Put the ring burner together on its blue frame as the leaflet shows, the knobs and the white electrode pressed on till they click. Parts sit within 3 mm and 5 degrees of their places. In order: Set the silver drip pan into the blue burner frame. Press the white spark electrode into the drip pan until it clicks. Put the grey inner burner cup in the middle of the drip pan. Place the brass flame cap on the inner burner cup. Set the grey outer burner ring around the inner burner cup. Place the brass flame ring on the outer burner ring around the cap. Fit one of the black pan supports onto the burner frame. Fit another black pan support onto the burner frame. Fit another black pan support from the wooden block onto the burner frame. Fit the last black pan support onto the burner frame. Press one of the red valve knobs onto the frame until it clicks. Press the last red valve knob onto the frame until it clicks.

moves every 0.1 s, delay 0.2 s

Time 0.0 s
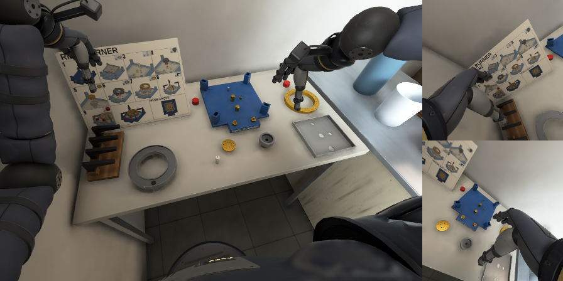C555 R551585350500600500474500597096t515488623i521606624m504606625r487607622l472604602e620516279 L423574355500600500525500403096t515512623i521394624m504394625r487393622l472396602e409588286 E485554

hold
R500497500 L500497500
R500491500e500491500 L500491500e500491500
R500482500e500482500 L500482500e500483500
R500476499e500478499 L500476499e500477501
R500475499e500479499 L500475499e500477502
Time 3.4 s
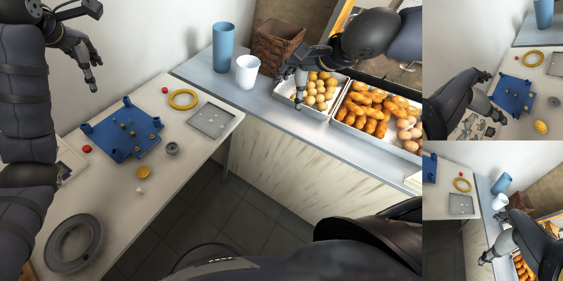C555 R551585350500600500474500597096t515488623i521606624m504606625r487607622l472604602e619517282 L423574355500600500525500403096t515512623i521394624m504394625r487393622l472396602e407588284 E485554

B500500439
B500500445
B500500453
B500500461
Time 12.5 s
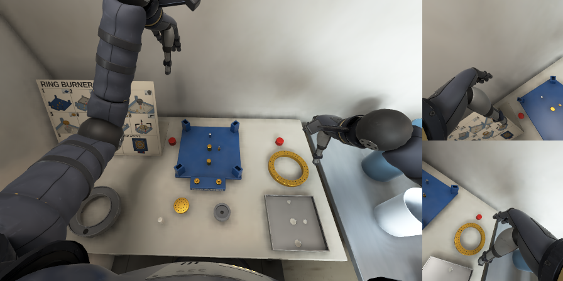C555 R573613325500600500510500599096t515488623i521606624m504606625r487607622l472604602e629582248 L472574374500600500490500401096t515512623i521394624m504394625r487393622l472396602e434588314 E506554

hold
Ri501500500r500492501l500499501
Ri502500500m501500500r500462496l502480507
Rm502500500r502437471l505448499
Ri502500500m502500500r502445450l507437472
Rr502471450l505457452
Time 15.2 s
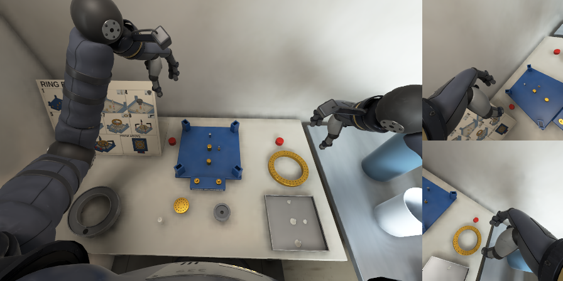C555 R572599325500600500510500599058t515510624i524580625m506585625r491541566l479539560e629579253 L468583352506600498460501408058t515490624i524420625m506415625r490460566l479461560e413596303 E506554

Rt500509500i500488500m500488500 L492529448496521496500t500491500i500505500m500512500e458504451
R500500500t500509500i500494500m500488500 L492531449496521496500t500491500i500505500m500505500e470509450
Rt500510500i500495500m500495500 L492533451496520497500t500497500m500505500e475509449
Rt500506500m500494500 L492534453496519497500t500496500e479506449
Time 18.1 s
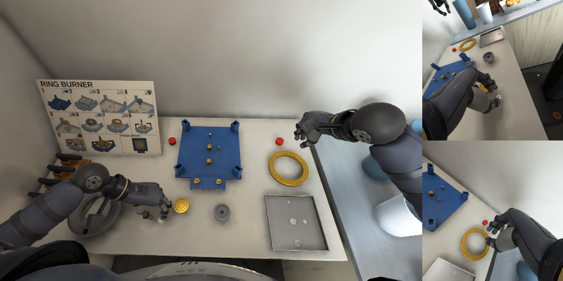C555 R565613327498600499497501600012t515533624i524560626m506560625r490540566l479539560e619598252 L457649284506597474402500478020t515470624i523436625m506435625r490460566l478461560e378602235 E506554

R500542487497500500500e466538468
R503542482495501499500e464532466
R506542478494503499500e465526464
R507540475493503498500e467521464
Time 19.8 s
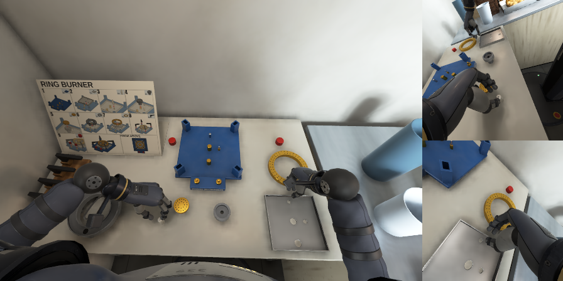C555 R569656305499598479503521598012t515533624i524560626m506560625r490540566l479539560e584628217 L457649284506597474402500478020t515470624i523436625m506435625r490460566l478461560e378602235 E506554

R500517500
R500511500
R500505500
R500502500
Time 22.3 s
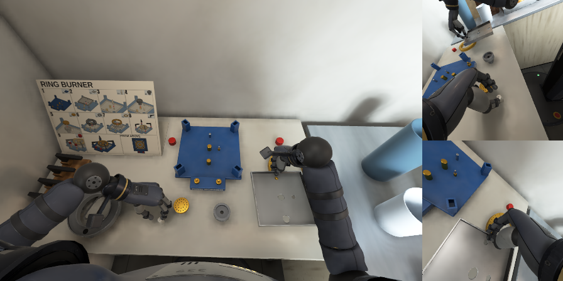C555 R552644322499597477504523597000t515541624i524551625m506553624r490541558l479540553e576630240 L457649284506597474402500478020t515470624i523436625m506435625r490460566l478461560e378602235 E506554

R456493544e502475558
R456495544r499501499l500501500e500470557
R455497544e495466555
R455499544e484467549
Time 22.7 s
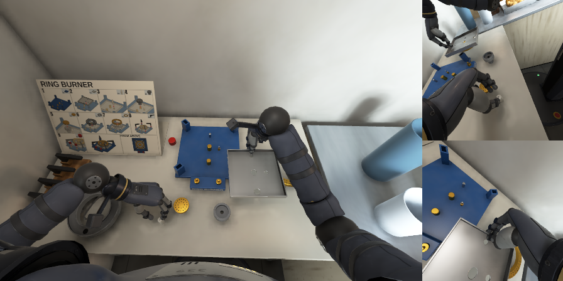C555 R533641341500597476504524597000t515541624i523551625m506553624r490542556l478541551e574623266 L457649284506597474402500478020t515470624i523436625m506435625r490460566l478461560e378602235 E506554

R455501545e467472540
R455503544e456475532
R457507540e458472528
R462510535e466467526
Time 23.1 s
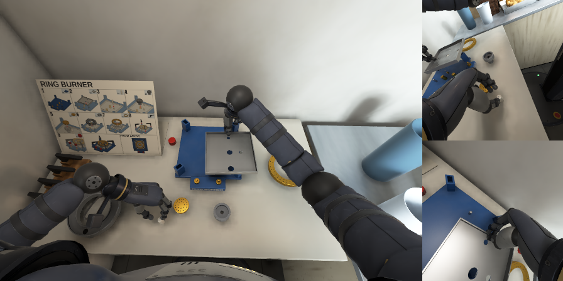C555 R513641361500597476504524597000t515541624i523551625m506552624r489542556l478542551e566609288 L457649284506597474402500478020t515470624i523436625m506435625r490460566l478461560e378602235 E506554

R475511525e477472519
R486511514e486482511
R494508505e494492504
hold
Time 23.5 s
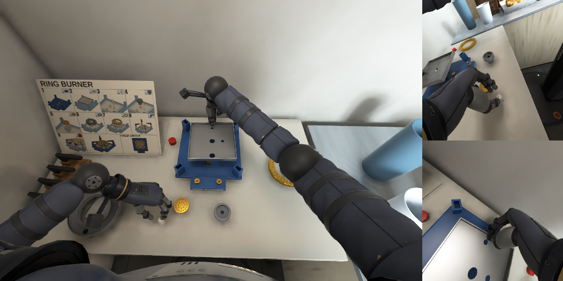C555 R500645375500597476504524597000t515541624i523551625m506552624r489542556l478542551e551596299 L457649284506596474402500478020t515470624i523436625m506435625r490460566l478461560e379602235 E506554

hold
hold
R500499500
hold
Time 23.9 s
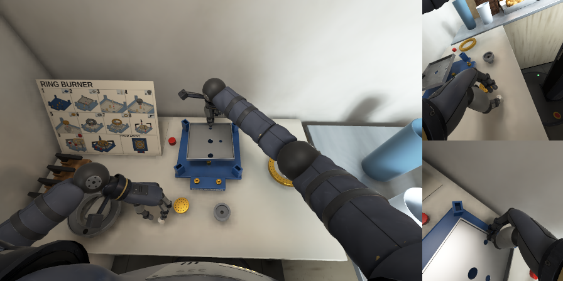C555 R498647376499597477504523597000t515541624i523551625m506552624r489542556l478542551e549594300 L457649284506597474402500478020t515470624i523436625m506435625r490460566l478461560e378602235 E506554

hold
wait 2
R500499499498500500500
hold
R500498500
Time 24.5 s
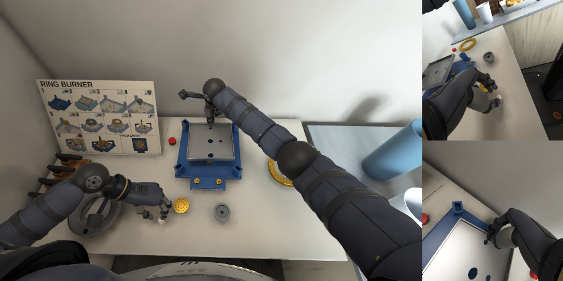C555 R498647376499597477504523597000t515541624i523551625m506552624r489542556l478542551e549594300 L457649284506596474402500478020t515470624i523436625m506435625r490460566l478461560e378602235 E506554

hold
hold
hold
R500505500500501500500e500499500
R499512500501503499500e502498500
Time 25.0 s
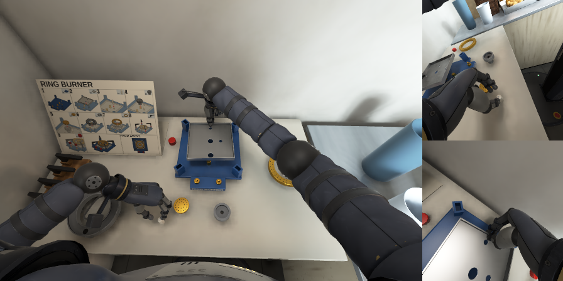C555 R498646376499597476504524597000t515541624i523551625m506552624r489542556l478542551e549593300 L457649284506596474402500478020t515470624i523436625m506435625r490460566l478461560e378602235 E506554

R500514500501503499500e501496502
R500513500500502500500e501496501
R500510499500502500500e500497501
R500508499e500497501
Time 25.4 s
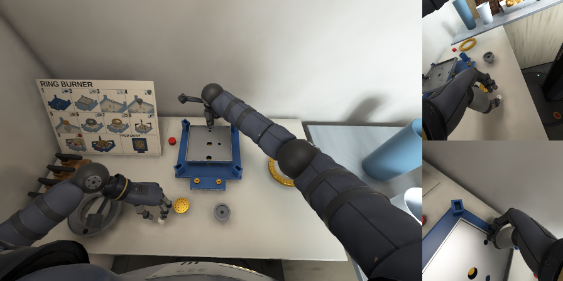C555 R498652376499598478507522597000t515541624i523551625m506552624r489542556l478542551e549593300 L457649284506596474402500478020t515470624i523436625m506435625r490460566l478461560e378602235 E506554

R500509500e499495502
R500512500e498496501
R500512500e497497500
R500511499e496498500
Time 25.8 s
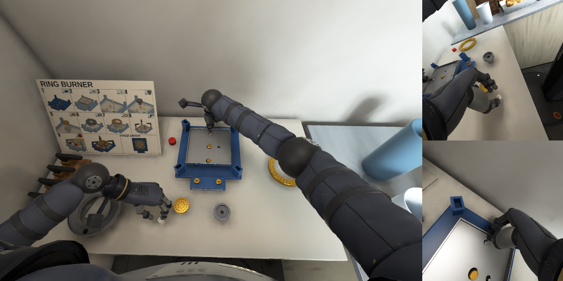C555 R498657376499598479508521597000t515541624i523551625m506552624r489542556l478542551e549592301 L457649284506597474402500478020t515470624i523436625m506435625r490460566l478461560e378602235 E506554

hold
hold
hold
R501500500
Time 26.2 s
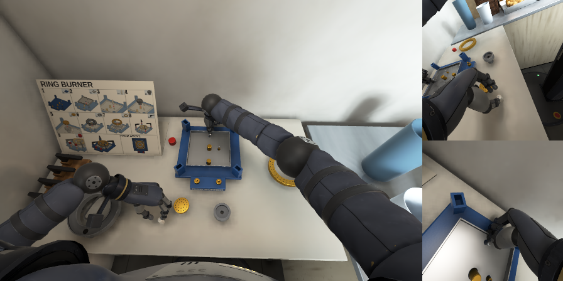C555 R498661376499598479508521597000t515541624i523551625m506552624r489542556l478542551e548591301 L457649284506597474402500478020t515470624i523436625m506435625r490460566l478461560e378602235 E506554

hold
Rm497474481r500501500
R500500499
hold
R500501499500500500500t507545469i494477487m498479487 L500501500
Rt502518493i498492496m499492496 L500507499
Rt500499500i500501500m500501500e500496502 L501514498
Rt500498500i500502500m500502500 L501519498
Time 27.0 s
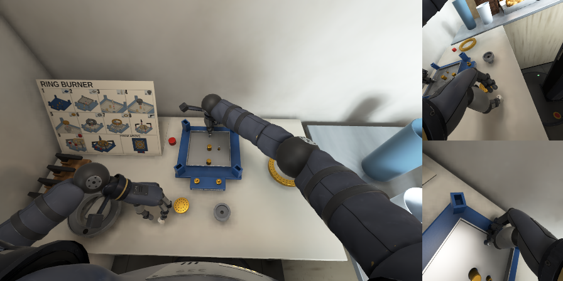C555 R498661376499598479508521597000t515541624i523551625m506552624r490543556l478542551e548591301 L457649284506597474402500478020t515470624i523436625m506435625r490460566l478461560e378602235 E506554

Rt500497499i500503500m500503500 L501520499501501500500
R500502499t500496499i500504500m500504500e501497502 L500516500
R500501499t500489499i501511500m500509500r500498504l501498502e502495503 L500510499500500500500
R500495498t500488500i500513500m500507500r500499504l500499502e506493504 L500505499
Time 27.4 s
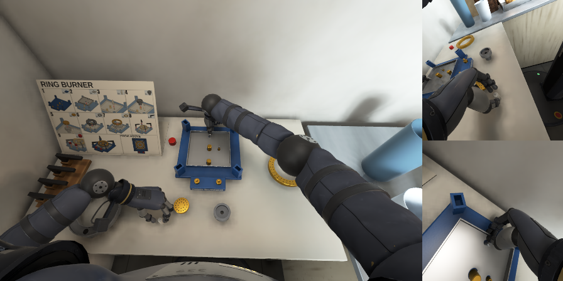C555 R498661376499598479508521597000t515539624i523553625m506555624r490543556l478542551e548590302 L457657284506597475402500478020t515470624i523436625m506435625r490460566l478461560e380604233 E506554

R500489497t500488501i500514501m500505501r500499505l501498505e510491505
R499483497t498487502i500511501r500500502l500499503e510489506 L501499499
R499483496t498487502i500500501r500500502e509490505
R500490497i500495500r500500502l500500502
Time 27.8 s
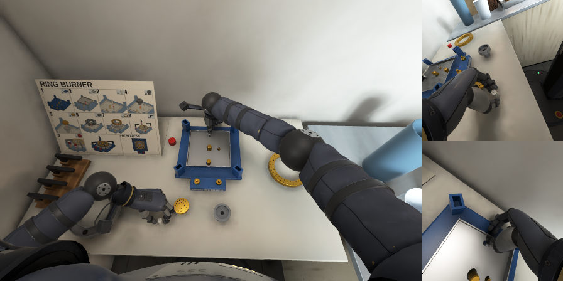C555 R498659375499598478509522597013t517536622i523565625m506563625r490542560l478540554e550587303 L457660283506597474402500478020t515470624i523436625m506435625r490460566l478461560e381605232 E506554

Rt499499501i500494500
R500500502t500505500r500500502
Rt500507500r500500502l501500502
hold
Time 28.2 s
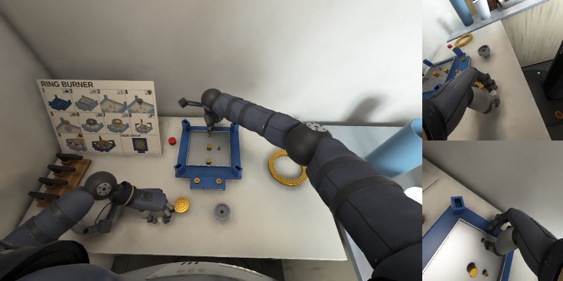C555 R498655376499598479509521597025t515524624i523564625m506563625r490542563l478539557e552584305 L457660284506597475402500478020t515470624i523436625m506435625r490460566l478461560e381605233 E506554

hold
Rr500499501l500500501
L500500500
hold
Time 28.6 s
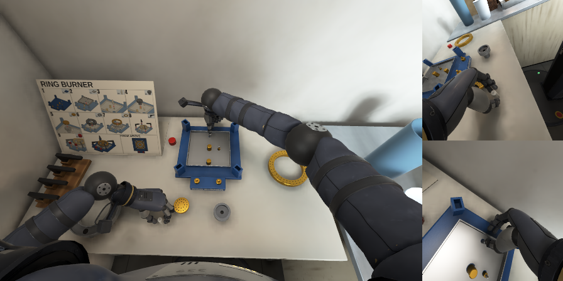C555 R498655376499598479509521597018t515530624i523563625m506563625r490542565l479539559e552584305 L457660284506597475402500478020t515470624i523436625m506435625r490460566l478461560e381605233 E506554

Rr500499501
L500499499
hold
Lt500495500i500504500m500505500
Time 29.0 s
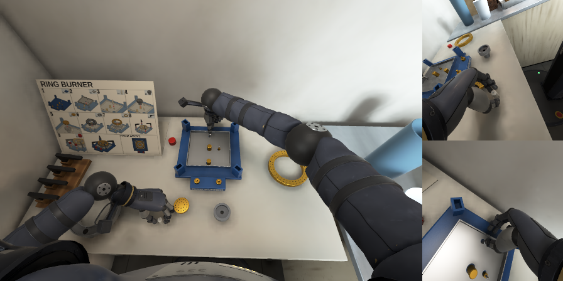C555 R498655376499598479508521597018t515530624i523563625m506563625r490541566l478539559e552584305 L457660284506597475402500478020t515470624i523436625m506435625r490460566l478461560e381605233 E506554

hold
Li500504500m500505500
Lt500496500i500504500m500505500
Lt500496500i500504500m500505500
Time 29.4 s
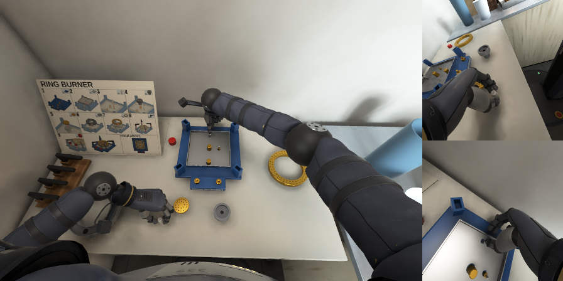C555 R498655376499598479508521597018t515530624i523563625m506563625r490540566l478539559e552584305 L457660284506597475402500478014t515467624i523438625m506439626r490460566l478461560e381605233 E506554

Lt500501500i500504500m500501499
Li500505500
Lt501494498i500501499m500504498
Lt501486496i499503498m500507498r500500498l501500498
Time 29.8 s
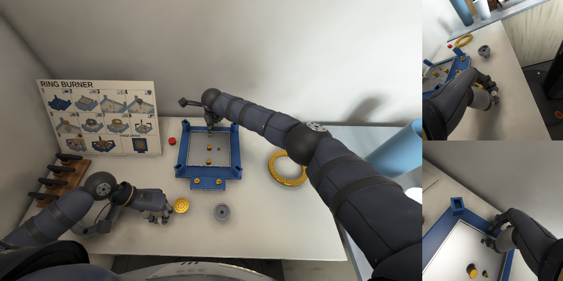C555 R498655376499598479508521597018t515530624i523563625m506563625r490540566l478539559e552584305 L457660284506597475402500478010t515466625i524442625m506442626r490460566l478461560e381605233 E506554

Li499501499r500500497
R500496497500498500500 Li499504499l501499497
R501488492500496500500 Lt501488497m500507497r500500497
R502483481501491500500 Li499506498m500508497r500500497l501500497
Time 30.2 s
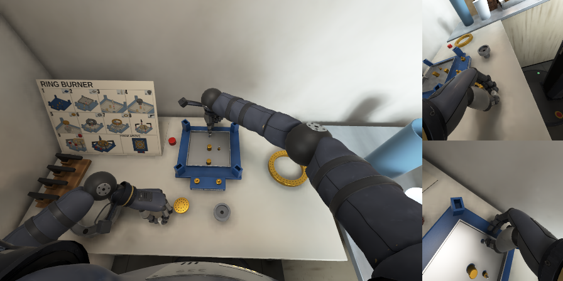C555 R498655376499598479508521597018t515530624i523563625m506563625r490540566l478539559e552584305 L457660284506597475402500478007t515464624i523442625m506442626r490460564l479461558e381605233 E506554

R504482465503485500500 Lt501488496m500508496l500500498
R506484451503479501500 L501496500r500500497l500500498
R507487441503474501500e553499489 L501488500l500500498
R507490437504472501500e550497487 L505480506500498500500
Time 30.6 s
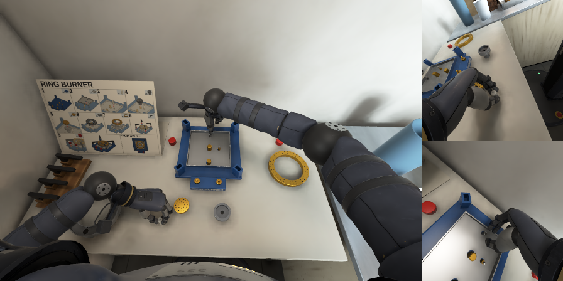C555 R499648367502598481495519598018t515530624i523563625m506563625r490540566l478539559e565584305 L457660284506597475402500478007t516464625i523443625m506442626r490460561l479460555e381605233 E506554

R506493435503471502500e545498484 L512477517500494500500r500499497l500499498
R506497434503471502500e541499482 L519477528500491500500
R507499434503471503500e537498481 L526480538500488500500
R508500434502470503500 L531485545500486500500
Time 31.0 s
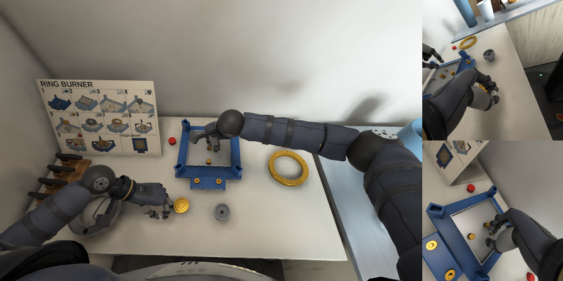C555 R502643341506599490455512589018t515530624i523563625m506563625r490540566l478539559e587583299 L460652287507597475403500474007t516464624i523443625m507442626r490460559l479460553e381606236 E506554

R508502435502470503500 L533488547500485500500t500488496m499508496r500499499l500499499e537527535
R507504437501472504500 L533491547500484500500t500487496m499509496
R506506441501474504500 L533494547501484500500t500485495i499506498
R505509451500478503500 L533496547501485500500t500483494i499507497m499510495r499499499
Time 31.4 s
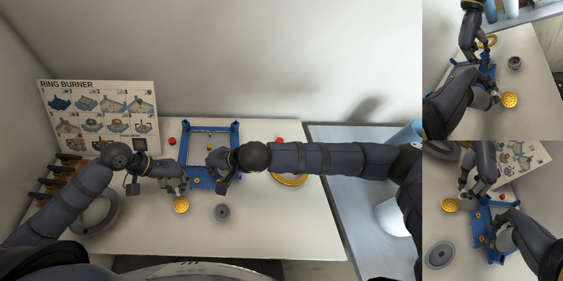C555 R505643312505600498421506561018t515530624i523563625m506563625r490540566l478539559e601583290 L473645306512597477410500455007t516464624i523443625m507442626r490459557l478459552e394617251 E506554

R503511467500485502500 L533497547501485500500
R502509483500491502500 L533499547501484500500t501484494
R501505493 L533501547501484500500r500499500
L531502545501485500500
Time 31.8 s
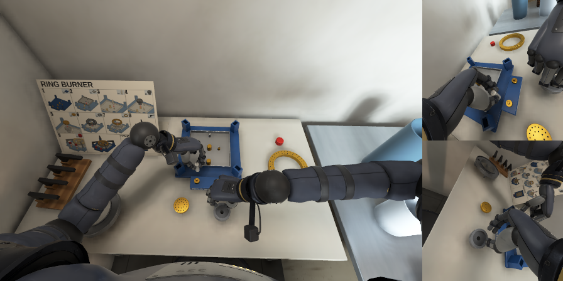C555 R507647291501600501406501533018t515530624i523563625m506563625r490540566l478539559e608584283 L488643327517597480423500436006t515464624i524443625m505442625r490458556l478458551e412623266 E506554

R500500500 L528504541501486500500
L522506533501489500500e523495520
L515508522501493500500e510494515
L507508512501495500500
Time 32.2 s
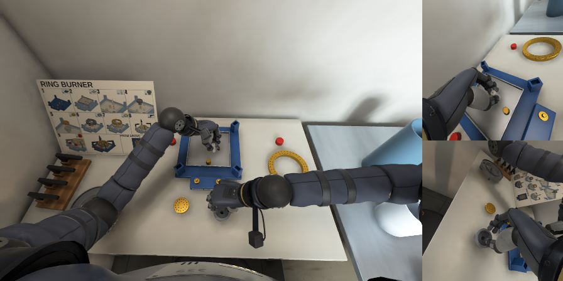C555 R507648289500600500404500529018t515530624i523563625m506563625r490540566l478539559e609584282 L502643347521597484440500420006t515464624i524443625m505442625r490457556l478458551e429623278 E506554

L502504504
hold
L500500500m500511495
hold
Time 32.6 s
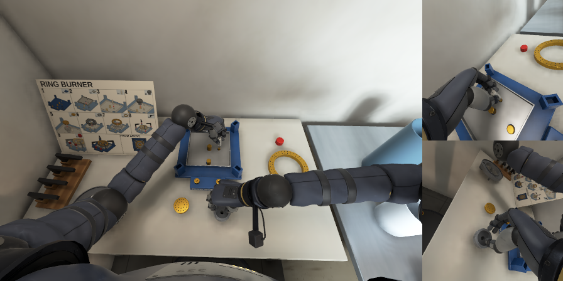C555 R507648289500600500404500530018t515530624i523563625m506563625r490540566l478539559e609584282 L507646354522597486446500416006t515464624i524443625m505442625r490457556l478458551e432622282 E506554

hold
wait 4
L499500500
hold
hold
